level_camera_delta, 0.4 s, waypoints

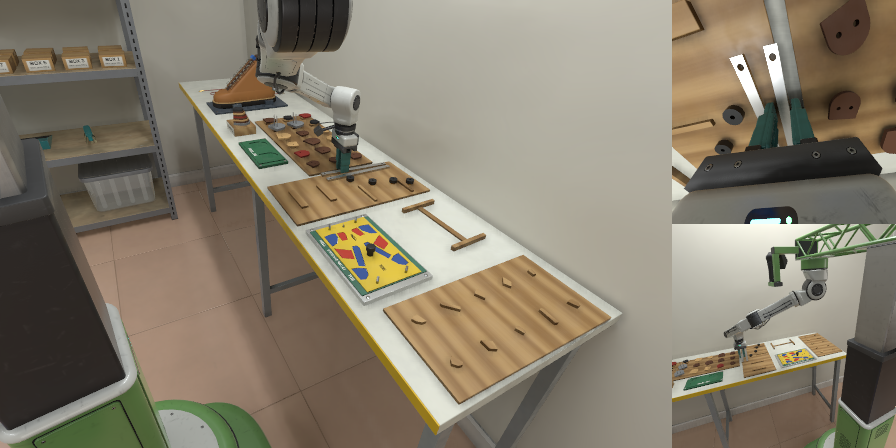R 50 571 1170, 0 100 0, -43 0 90, 22. Base. Camera 1450, 3 57 82, 100 -5 0

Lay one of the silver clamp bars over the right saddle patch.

R500505501500500500478 B500500500
